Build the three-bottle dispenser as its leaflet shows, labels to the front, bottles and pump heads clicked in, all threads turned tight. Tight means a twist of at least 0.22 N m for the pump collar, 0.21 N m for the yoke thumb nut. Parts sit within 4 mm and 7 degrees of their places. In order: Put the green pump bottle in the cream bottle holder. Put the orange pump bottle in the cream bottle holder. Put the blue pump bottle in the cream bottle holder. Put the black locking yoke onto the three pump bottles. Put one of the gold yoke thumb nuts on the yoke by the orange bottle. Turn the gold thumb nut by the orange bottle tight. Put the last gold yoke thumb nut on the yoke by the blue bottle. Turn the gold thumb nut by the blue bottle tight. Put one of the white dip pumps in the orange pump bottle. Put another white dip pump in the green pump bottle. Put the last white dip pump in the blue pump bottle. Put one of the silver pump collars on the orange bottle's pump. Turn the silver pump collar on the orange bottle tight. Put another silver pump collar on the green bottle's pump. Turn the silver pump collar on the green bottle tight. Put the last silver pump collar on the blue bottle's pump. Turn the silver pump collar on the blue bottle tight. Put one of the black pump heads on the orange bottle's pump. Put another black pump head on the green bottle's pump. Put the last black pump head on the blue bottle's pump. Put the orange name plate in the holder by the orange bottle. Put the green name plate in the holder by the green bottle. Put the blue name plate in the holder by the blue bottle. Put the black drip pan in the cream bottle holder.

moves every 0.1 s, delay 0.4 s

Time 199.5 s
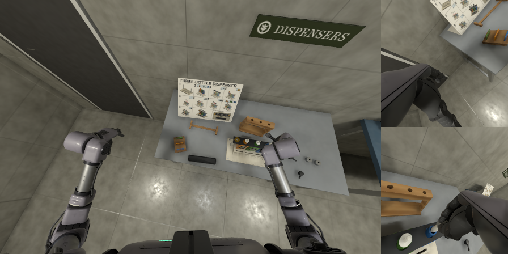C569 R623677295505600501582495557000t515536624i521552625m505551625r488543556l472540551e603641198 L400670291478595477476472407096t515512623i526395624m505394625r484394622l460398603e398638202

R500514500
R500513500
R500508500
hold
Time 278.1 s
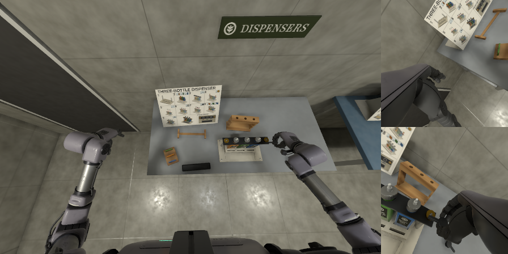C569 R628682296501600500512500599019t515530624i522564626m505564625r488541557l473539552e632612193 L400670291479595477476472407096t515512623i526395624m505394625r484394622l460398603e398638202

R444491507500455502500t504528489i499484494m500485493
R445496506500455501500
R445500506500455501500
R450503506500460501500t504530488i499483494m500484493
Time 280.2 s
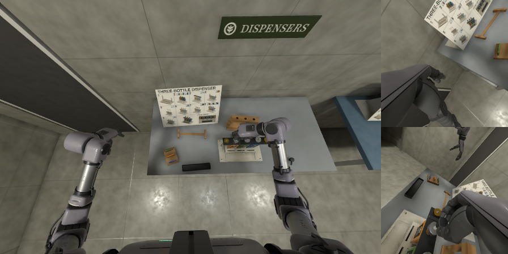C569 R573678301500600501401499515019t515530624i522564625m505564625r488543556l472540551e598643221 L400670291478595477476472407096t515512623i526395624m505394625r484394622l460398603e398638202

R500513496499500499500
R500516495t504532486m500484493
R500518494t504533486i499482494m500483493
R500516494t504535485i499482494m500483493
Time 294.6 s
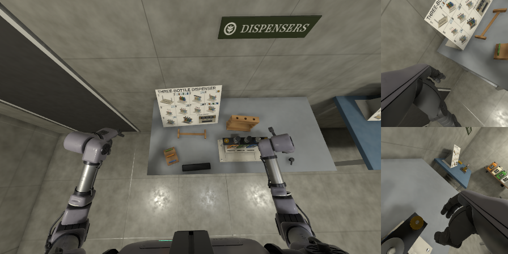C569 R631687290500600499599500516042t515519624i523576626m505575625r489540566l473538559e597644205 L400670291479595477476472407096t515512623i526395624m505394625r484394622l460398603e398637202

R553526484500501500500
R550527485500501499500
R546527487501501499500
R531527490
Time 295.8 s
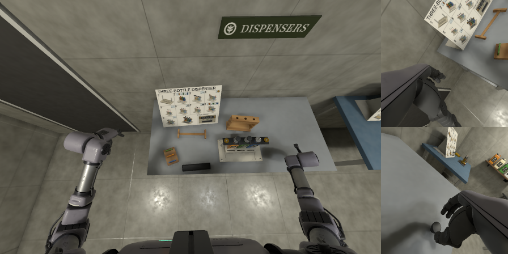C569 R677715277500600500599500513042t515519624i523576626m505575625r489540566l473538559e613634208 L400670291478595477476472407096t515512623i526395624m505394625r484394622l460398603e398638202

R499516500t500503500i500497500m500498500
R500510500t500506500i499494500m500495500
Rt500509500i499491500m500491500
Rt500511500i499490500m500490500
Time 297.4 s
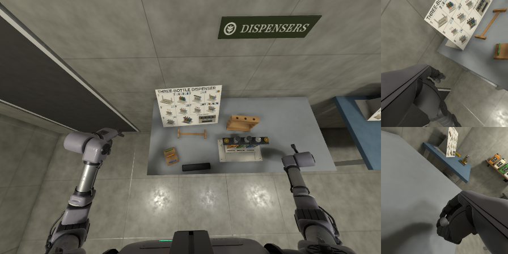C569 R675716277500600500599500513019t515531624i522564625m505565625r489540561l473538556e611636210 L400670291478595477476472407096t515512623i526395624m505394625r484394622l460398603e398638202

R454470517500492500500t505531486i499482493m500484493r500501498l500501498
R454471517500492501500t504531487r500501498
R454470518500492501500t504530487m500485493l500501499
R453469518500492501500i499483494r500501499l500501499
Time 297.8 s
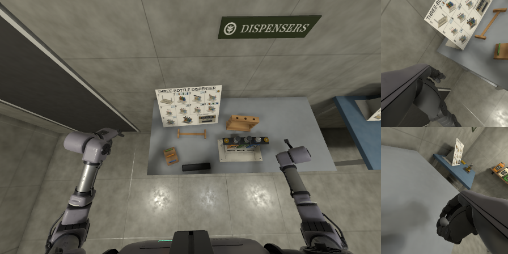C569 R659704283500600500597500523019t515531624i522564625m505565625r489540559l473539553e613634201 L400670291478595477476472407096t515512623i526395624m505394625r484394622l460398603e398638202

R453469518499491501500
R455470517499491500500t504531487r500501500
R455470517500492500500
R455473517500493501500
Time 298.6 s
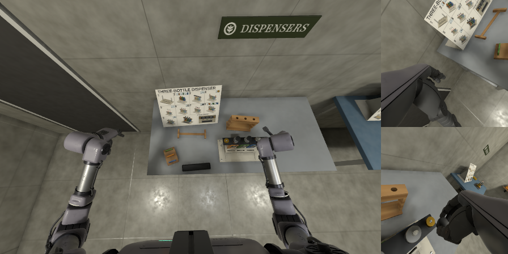C569 R617676298501600500588500547019t515530624i522564625m505565625r488543556l472540551e595645205 L400670291478595477476472407096t515512623i526395624m505394625r484394622l460398603e398638202

hold
hold
hold
R500503500
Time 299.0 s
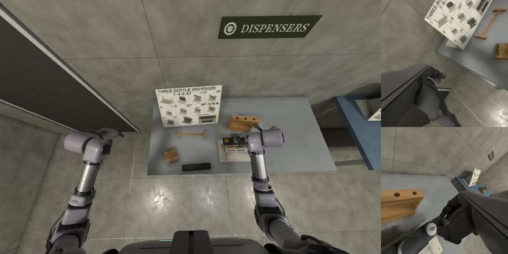C569 R607674302501600500586500552019t515530624i522564625m505565625r488543556l472540551e581650211 L400670291478595477476472407096t515512623i526395624m505394625r484394622l460398603e398638202

R499506500
R499507500
R500506500
R500505500
R500505500
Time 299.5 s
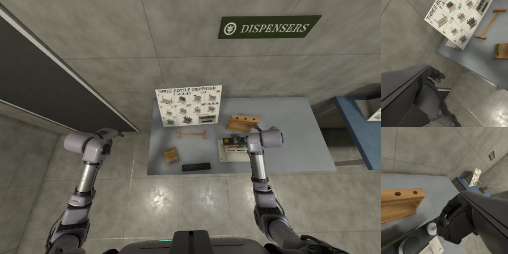C569 R607676302500600500585500552019t515530624i522564625m505565625r488543556l472540551e580651211 L400670291478595477476472407096t515512623i526395624m505394625r484394622l460398603e398638202

R500505500
R500506499
R499508498
R499510497t504532486i499482493m500484493
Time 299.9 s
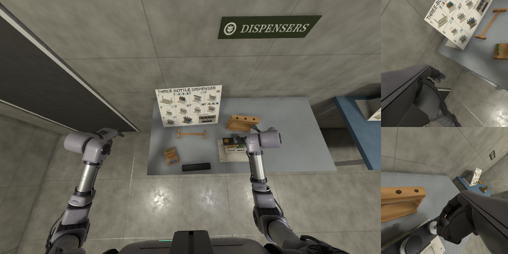C569 R606678302500600500585500552019t515530624i522564625m505565625r488543556l472540551e579651210 L400670291478595477476472407096t515512623i526395624m505394625r484394622l460398603e398638202

R499511497
R498513496499500501500t504533485i498481493
R497517495t504535484i498480493m500483493
R497520494t504538482i498479492m500482492
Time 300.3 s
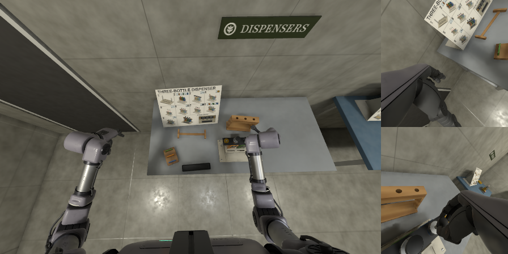C569 R607680302501600500585499552019t515530624i522564625m505565625r488543556l472540551e579651210 L400670291478595477476472407096t515512623i526395624m505394625r484394622l460398603e398638202

R497517494t505539480m500481491
R497515494
R498509496
R499502498t505540480i498478491m500480491
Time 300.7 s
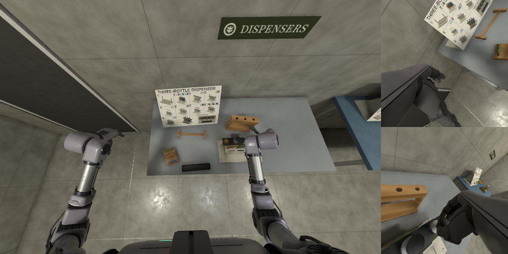C569 R606681302501600501585499552019t515530624i522564625m505564624r488543556l472540551e578651209 L400670291478595477476472407096t515512623i526395624m505394625r484394622l460398603e398638202

R500500499t505540479i498477491
R500498500t505539480
Rt505538481i498478492m500481491
Rt505537482i498479492
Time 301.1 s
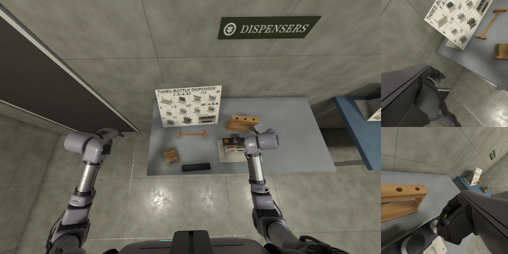C569 R606681302500600501585499552019t515531623i522564625m505565624r488543556l472540551e578651208 L400670291478595477476472407096t515512623i526395624m505394625r484394622l460398603e398638202

R500499500t505536483m500482492
Rt504535484i498480493
Rt504534484m500483492
Rt504534485i498481493
Rt503526490i499485495m500487495
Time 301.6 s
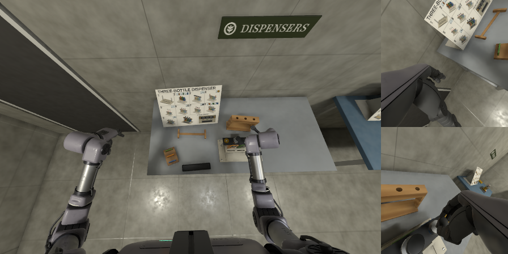C569 R607681302500600500585500552019t515531623i522564625m505565625r488543556l472540551e579651210 L400670291478595477476472407096t515512623i526395624m505394625r484394622l460398603e398638202

Rt501509498i500495499m500495499
R500499500t500499500i500501500m500501500
hold
Ri500501500
Rt500500499m500500499
Rt500498500i500502500m500502500
Rt500493500i501506500m500507500r500499503l500499502
Ri501506499m500507500r500499505l500499504
Rt500496500i500503499m500504500r500499505l500499504
R500499500t500499501m500499500r500499505l500499505
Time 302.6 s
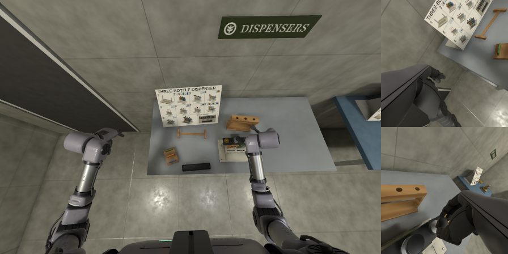C569 R607681302500600500585500552024t515528624i522567626m505567625r488543556l472540551e579651210 L400670291478595477476472407096t515512623i526395624m505394625r484394622l460398603e398638202

R500492500i500499500r500499505l500499504
R500486500r500499504l500499504
R500489500
hold
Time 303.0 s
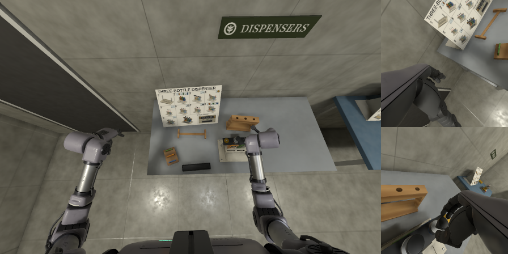C569 R606680302500600500585500552036t515522624i523572625m505574625r488542561l473539555e579651210 L400670291478595477476472407096t515512623i526395624m505394625r484394622l460398603e398638202

R500500500
hold
hold
Rt500497501i501505502m500496498
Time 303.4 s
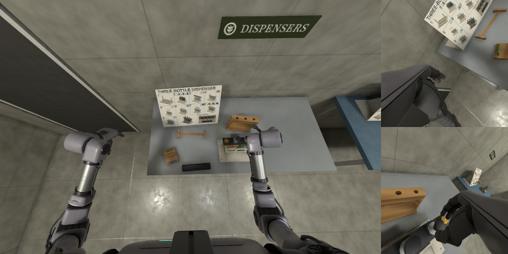C569 R606676302500600500585500552035t515522625i523571625m505572625r489541565l473538559e580651211 L400670291478595477476472407096t515512623i526395624m505394625r484394622l460398603e398638202

Rt500486502i502516503m500483487
Rt500475500i503525501m500476471
Rt500471498i502526498m500478456
Rt500479497i502518497m500488467
hold
Rm500499494
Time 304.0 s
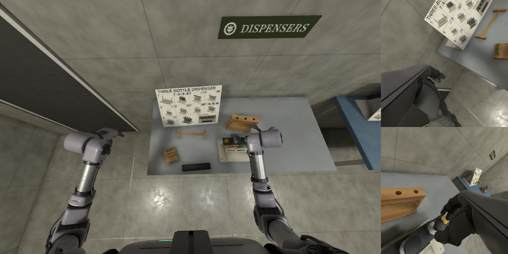C569 R607676302500600500585500552039t515517626i523578627m505565621r489541566l473538559e580651211 L400670291478595477476472407096t515512623i526395624m505394625r484394622l460398603e398638202

Rm500501496
R499500498501501500500t500502501i500498501m500501497
R496497486505505503500t500505501i499495500
R491496470510509506500t500509501i499492500
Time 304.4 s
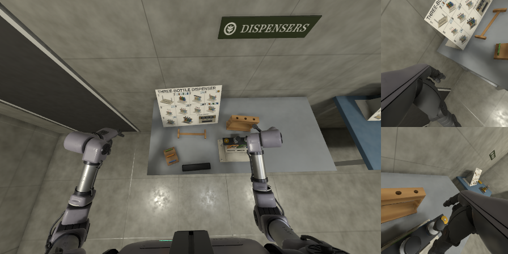C569 R607676302500600500585500552069t515489623i526604625m505543579r489541566l473538559e580651211 L400670291478595477476472407096t515512623i526395624m505394625r484394622l460398603e398638202

R487504454515514509500t500511501i499490500
R483515445519518510500t500511500i499490500
R484529451518516509500t500507499i499494500
R488540464514512506500t500504499i500495500
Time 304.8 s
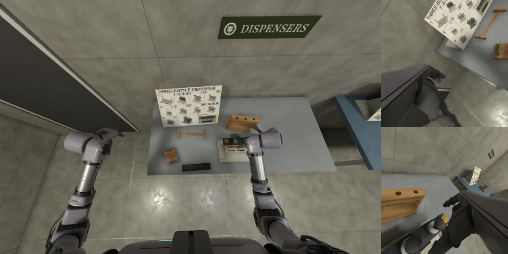C569 R606676300498600503587500549067t515490624i525601626m505544575r489541566l473538559e580651208 L400670291478595477476472407096t515512623i526395624m505394625r484394622l460398603e398638202

R494538482507506503500i500496500
R498530494502502501500t500504500
R501515501t500510500i499490500m500500499l500500499
R500505500t500499500i500499500l500499500
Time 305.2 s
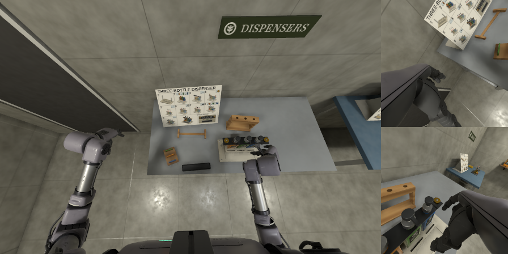C569 R600679283490596526595502531049t515503625i524590626m505544575r489541566l473538559e576647179 L400670291478595477476472407096t515512623i526395624m505394625r484394622l460398603e398638202

Rt500499500
R500500500t500498500l500500501
Rm500500501
B500504500
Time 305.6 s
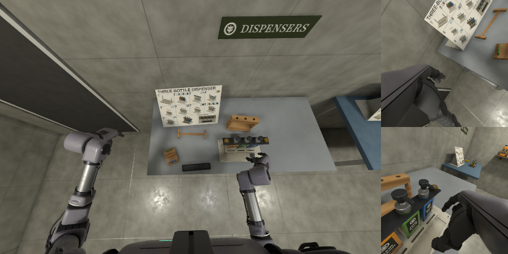C569 R598694276489593535597503524040t515508625i524583626m505544574r489541566l473538559e572645172 L400670291478595477476472407096t515512623i526395624m505394625r484394622l460398603e398638202

B499512500
B499521500
B498529500
B498536500
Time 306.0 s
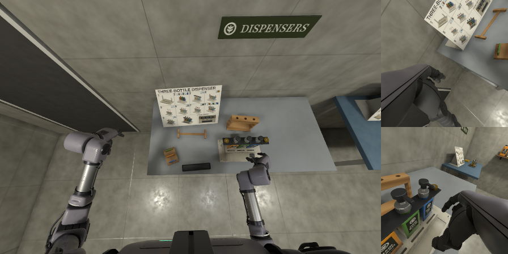C569 R598694276489593535597503524041t515508625i524584626m505544574r489541566l473538560e572645172 L400670291478595477476472407096t515512623i526395624m505394625r484394622l460398603e398638202

B498543501
B497550501
B497556500
B497559500
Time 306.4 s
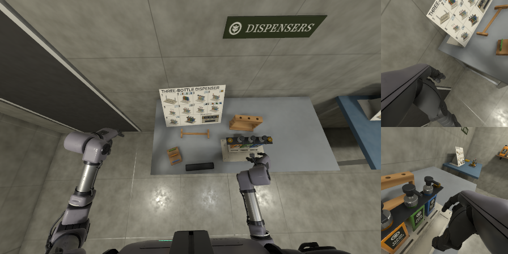C569 R598694276489593535597503524041t515508625i524584626m505544575r489541566l473538560e572645172 L400670291478595477476472407096t515512623i526395624m505394625r484394622l460398603e398638202

B496564500
B496568501
B496571501
B496571501
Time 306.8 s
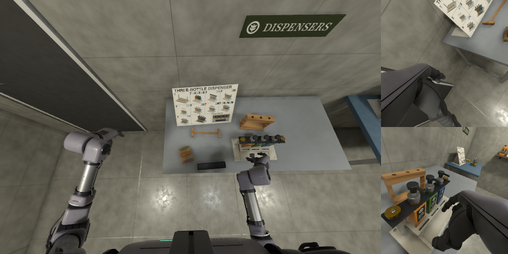C569 R598694276488593535597503524041t515508625i524584626m505544575r489541566l473538560e572645172 L400670291478595477476472407096t515512623i526395624m505394625r484394622l460398603e398638202

B496569500
B496570500
B496568500
B496565501
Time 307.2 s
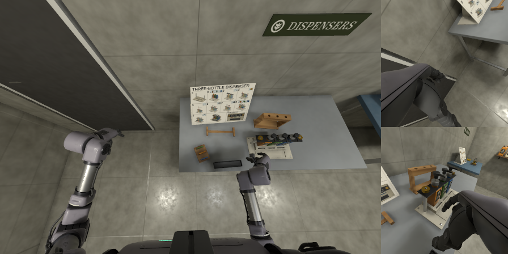C569 R598694276488593535597503524041t515508625i524584626m505544575r489541566l473538560e572645172 L400670291478595477476472407096t515512623i526395624m505394625r484394622l460398603e398638202

B497561501
B497557500
B497553500
B497545500
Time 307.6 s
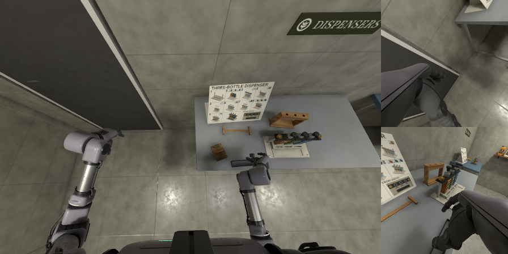C569 R598694276489593535597503524041t515508625i524584626m505544575r489541566l473538560e572645172 L400670291478595477476472407096t515512623i526395624m505394625r484394622l460398603e398638202

B498538500
B499530500
B499522501
B499514501
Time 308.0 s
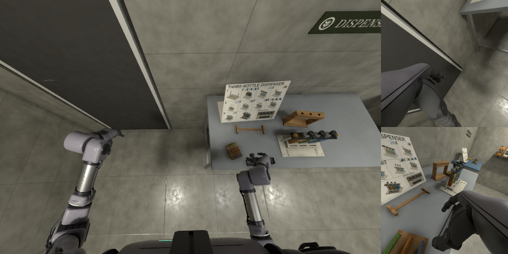C569 R597694276488593535597503524041t515508625i524584626m505544575r489541566l473538560e572645172 L400670291478595477476472407096t515512623i526395624m505394625r484394622l460398603e398638202

hold
hold
hold
hold
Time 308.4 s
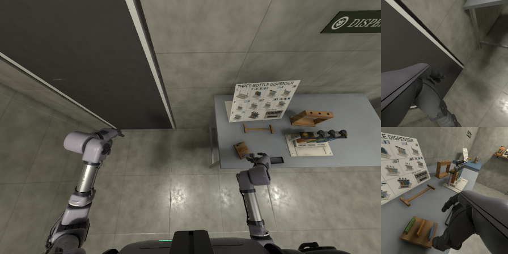C569 R597694276488593535597503524041t515508625i524584626m505544575r489541566l473538560e572645172 L400670291478595477476472407096t515512623i526395624m505394625r484394622l460398603e398638202

hold
hold
R500510508
R500520517
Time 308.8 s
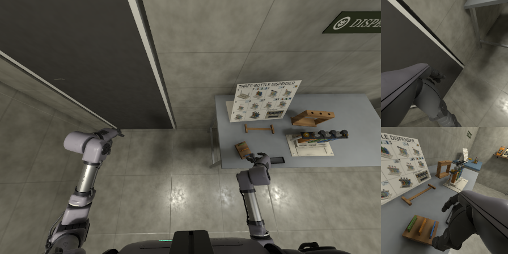C569 R598694276489593535597503524041t515508625i524584626m505544575r489541566l473538560e572645172 L400670291478595477476472407096t515512623i526395624m505394625r484394622l460398603e398638202

R500530526
R501536529
R501532526500501500500
R500520518
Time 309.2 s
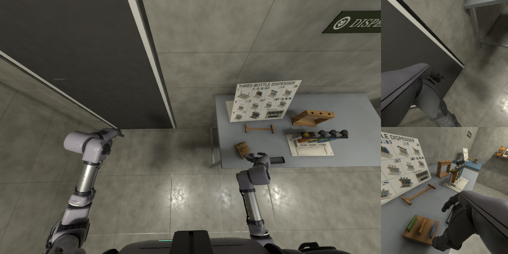C569 R598696278489593535597503524041t515508625i524584626m505544575r489541566l473538560e571645173 L400670291478595477476472407096t515512623i526395624m505394625r484394622l460398603e398638202

R500510509
R500504503
hold
hold
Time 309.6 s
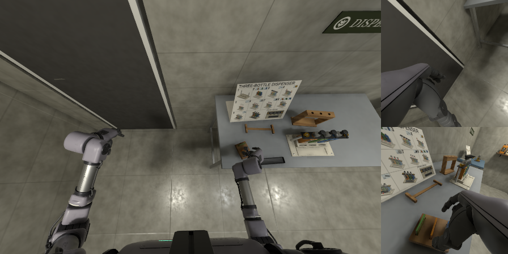C569 R598709289489593535597503523041t515508625i524584626m505544575r489541566l473538560e569650186 L400670291478595477476472407096t515512623i526395624m505394625r484394622l460398603e398638202

hold
hold
hold
R501500499
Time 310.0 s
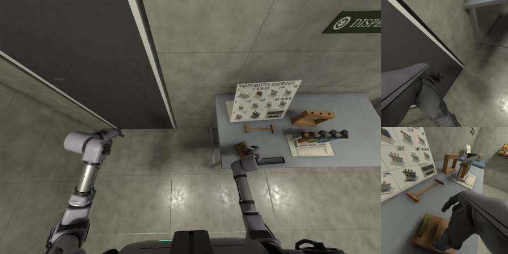C569 R598712291489593535597503523041t515508625i524584626m505544575r489541566l473538560e568651189 L400670291478595477476472407096t515512623i526395624m505394625r484394622l460398603e398638202

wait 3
R500507501
R500514501
R500515501
R500513500
R500508500
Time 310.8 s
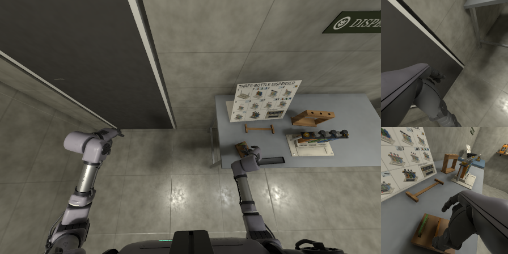C569 R598712291489593535597503523041t515508625i524584626m505544575r489541566l473538560e569651189 L400670291478595477476472407096t515512623i526395624m505394625r484394622l460398603e398638202

hold
hold
Rt500499500i500498500
Rt500503500i500495500
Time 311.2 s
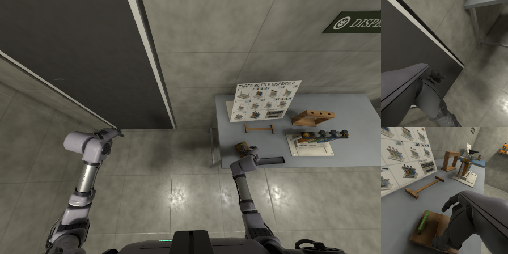C569 R598718291489593535597503523041t515508625i524584626m505544575r489541566l473538560e568651190 L400670291478595477476472407096t515512623i526395624m505394625r484394622l460398603e398638202

Rt500506500i499492500
Rt500509500i499490500
Rt500508500i500495500
Rt500503500
Rt500503499i499493499m500500499l500500499
